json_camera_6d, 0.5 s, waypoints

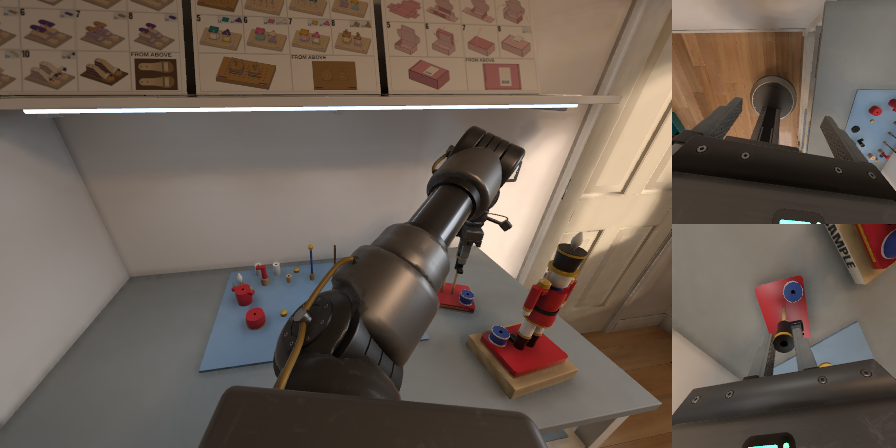R 390 103 796, 0 88 47, -24 45 -86, 26. L -403 132 33, 0 88 47, 9 -46 88, 110. Base. Head -85 28. Camera 636, 0 -88 -47
{"right": {"position": [0.390, 0.103, 0.796], "rotation": [0.971, 0.114, -0.209, -0.238, 0.453, -0.859], "gripper": 0.026}, "left": {"position": [-0.403, 0.132, 0.033], "rotation": [-0.996, -0.039, 0.076, 0.086, -0.464, 0.882], "gripper": 0.110}, "base": [0.000, 0.000, 0.000], "head": [-1.484, 0.485]}

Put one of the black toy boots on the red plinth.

{"right": {"position": [0.390, 0.132, 0.811], "rotation": [0.971, 0.114, -0.209, -0.238, 0.453, -0.859], "gripper": 0.000}, "left": {"position": [-0.403, 0.133, 0.033], "rotation": [-0.996, -0.039, 0.076, 0.086, -0.465, 0.881], "gripper": 0.110}, "base": [0.000, 0.000, 0.000], "head": [-1.483, 0.485]}
